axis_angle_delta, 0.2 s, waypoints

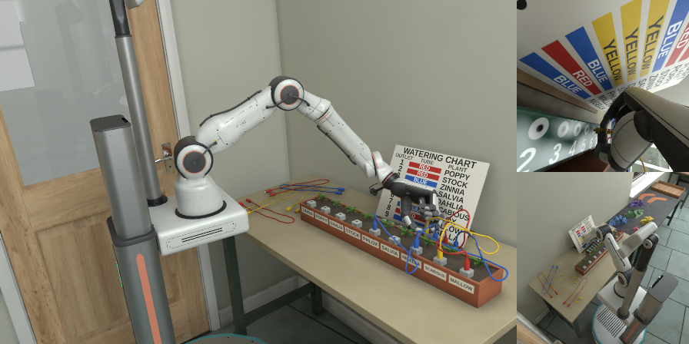R 710 -340 853, -29 -66 -69, 92 -40 0, 0, tips 23 51 155, 26 78 157, 9 64 90, -14 61 80, -31 60 72. Base. Camera -261 -1296 1558, 36 87 -33, 90 -41 -10

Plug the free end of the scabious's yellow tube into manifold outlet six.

position: -0.1 0.3 -1.2; rotation: 0.96 0.20 0.19 0.2; thumb: 0.5 2.8 -1.5; index: 0.6 -2.7 -1.9; middle: 0.0 0.0 -0.1; ring: 0.0 0.0 -0.1; little: 0.1 0.1 -0.1
base: -0.1 0.0 0.0
